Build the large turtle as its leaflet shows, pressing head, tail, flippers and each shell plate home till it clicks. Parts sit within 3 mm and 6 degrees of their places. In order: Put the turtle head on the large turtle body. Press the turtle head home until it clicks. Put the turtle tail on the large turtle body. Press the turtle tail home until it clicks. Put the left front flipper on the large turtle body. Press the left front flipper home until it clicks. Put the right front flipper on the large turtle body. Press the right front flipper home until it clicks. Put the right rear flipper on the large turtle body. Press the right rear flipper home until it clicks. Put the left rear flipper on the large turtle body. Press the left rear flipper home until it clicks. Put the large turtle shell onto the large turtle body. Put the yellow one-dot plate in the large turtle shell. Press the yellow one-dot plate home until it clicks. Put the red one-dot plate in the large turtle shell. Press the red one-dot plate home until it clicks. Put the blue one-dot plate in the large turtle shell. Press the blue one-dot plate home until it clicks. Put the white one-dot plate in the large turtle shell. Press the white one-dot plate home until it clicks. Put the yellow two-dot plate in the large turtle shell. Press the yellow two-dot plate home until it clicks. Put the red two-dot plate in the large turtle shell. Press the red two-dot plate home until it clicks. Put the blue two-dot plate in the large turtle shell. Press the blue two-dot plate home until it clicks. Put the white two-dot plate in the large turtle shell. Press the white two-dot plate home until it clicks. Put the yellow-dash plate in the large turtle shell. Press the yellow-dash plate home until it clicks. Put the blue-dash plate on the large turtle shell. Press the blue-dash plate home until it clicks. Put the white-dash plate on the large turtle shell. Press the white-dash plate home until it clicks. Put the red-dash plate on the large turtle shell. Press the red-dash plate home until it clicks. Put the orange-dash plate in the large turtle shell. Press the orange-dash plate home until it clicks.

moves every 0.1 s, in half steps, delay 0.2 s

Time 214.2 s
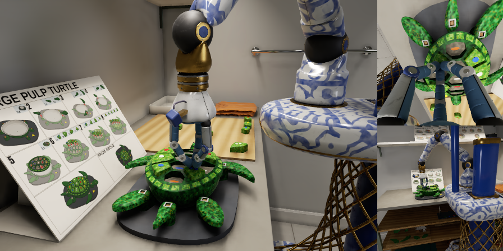C517 R503554371500600500438500578001t500492647i507504647m493504647e555439404

R501520502t500505497i493496496m507496496
R501524502t500505498
R502530499
R502530499499500498500
R502526499m506498498
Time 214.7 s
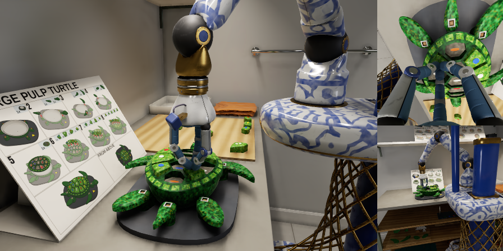C517 R503556371499600500438499578000t500492647i507503646m494503646e554439403

R502508499
R502490499i494498498
R502486499
Rm506497497
hold
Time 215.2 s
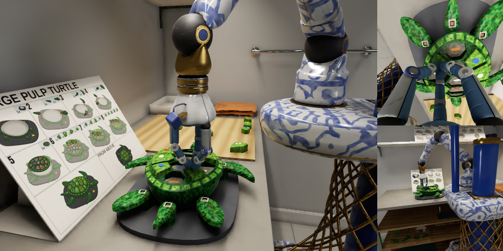C517 R503554371500600500438500578000t500492647i506504647m494504647e555439404

hold
R502482506t500504498
R505468515t500497500i501501499m499501499
R512470532500502500500t500484500i514508500m486508500
R521482552499506498500t500477500i522513500m478513500
